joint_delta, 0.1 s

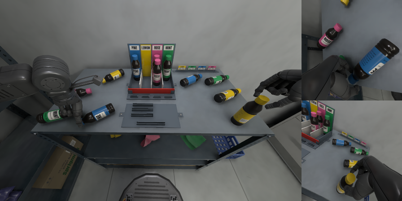R joints 125 94 -84 122 99 -81 35, 375 -364 1046, -1 26 -97, 100 1 -1, 23, tips 15 20 124, 15 73 125, 7 44 73, -10 40 63, -22 39 58. L joints 126 65 -109 127 91 -102 88, 347 297 928, -47 -2 -88, -73 -54 41, 23, tips 15 -21 124, 15 -73 125, 6 -43 74, -10 -40 66, -22 -39 60. Torso joints 206. Base. Head 2 40. Camera 140 1 1290, 67 2 -74, 3 -100 0

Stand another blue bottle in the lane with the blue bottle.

R468486471369701523232501t500500500i500499500m500500502r500500502l500500502 L500500500500500500500501t500500500i500500500m500500500r500500499l500500500
